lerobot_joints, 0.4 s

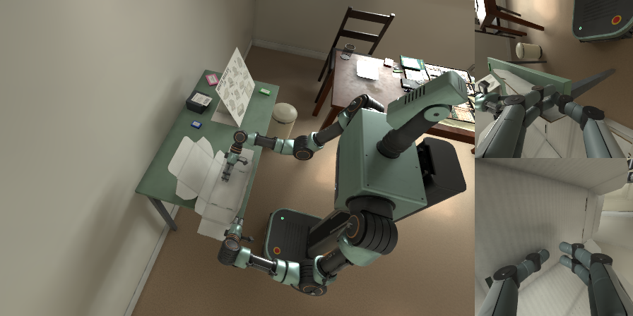R joints 23 -4 69 42 -84 -88, 563 -38 827, 12 72 -69, -1 69 72, 15, tips 0 -16 145, 12 16 147, -12 16 147. L joints 5 19 94 65 -96 -84, 435 180 845, -2 -71 -71, 2 71 -71, 0, tips 0 4 144, 12 -5 146, -12 -5 146. Torso joints 741. Base. Camera 408 497 1906, 10 -53 -84, -96 -26 5
{"right_j1.pos": 22.6, "right_j2.pos": -4.0, "right_j3.pos": 69.4, "right_j4.pos": 42.2, "right_j5.pos": -83.8, "right_j6.pos": -87.9, "right_grip.pos": 12, "right_thumb_x.pos": 0.0, "right_thumb_y.pos": -15.6, "right_thumb_z.pos": 145.2, "right_index_x.pos": 11.5, "right_index_y.pos": 16.2, "right_index_z.pos": 146.8, "right_middle_x.pos": -11.5, "right_middle_y.pos": 16.2, "right_middle_z.pos": 146.8, "left_j1.pos": 4.5, "left_j2.pos": 19.3, "left_j3.pos": 94.5, "left_j4.pos": 64.7, "left_j5.pos": -96.2, "left_j6.pos": -83.7, "left_grip.pos": 0, "left_thumb_x.pos": 0.0, "left_thumb_y.pos": 3.8, "left_thumb_z.pos": 144.1, "left_index_x.pos": 11.5, "left_index_y.pos": -4.9, "left_index_z.pos": 145.8, "left_middle_x.pos": -11.5, "left_middle_y.pos": -5.5, "left_middle_z.pos": 145.7, "t1.pos": 741.0, "forward.pos": 0.0, "left.pos": 0.0, "turn_left.pos": 0.0}

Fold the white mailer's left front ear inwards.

{"right_j1.pos": 22.3, "right_j2.pos": -3.9, "right_j3.pos": 68.0, "right_j4.pos": 42.3, "right_j5.pos": -83.1, "right_j6.pos": -88.5, "right_grip.pos": 29, "right_thumb_x.pos": 0.0, "right_thumb_y.pos": -36.5, "right_thumb_z.pos": 149.3, "right_index_x.pos": 11.5, "right_index_y.pos": 16.6, "right_index_z.pos": 146.9, "right_middle_x.pos": -11.5, "right_middle_y.pos": 16.6, "right_middle_z.pos": 146.9, "left_j1.pos": 15.0, "left_j2.pos": 11.3, "left_j3.pos": 84.7, "left_j4.pos": 56.5, "left_j5.pos": -98.7, "left_j6.pos": -84.7, "left_grip.pos": 0, "left_thumb_x.pos": 0.0, "left_thumb_y.pos": 3.4, "left_thumb_z.pos": 143.7, "left_index_x.pos": 11.5, "left_index_y.pos": -4.4, "left_index_z.pos": 145.3, "left_middle_x.pos": -11.5, "left_middle_y.pos": -5.1, "left_middle_z.pos": 145.4, "t1.pos": 740.4, "forward.pos": 0.1, "left.pos": 0.0, "turn_left.pos": 0.0}
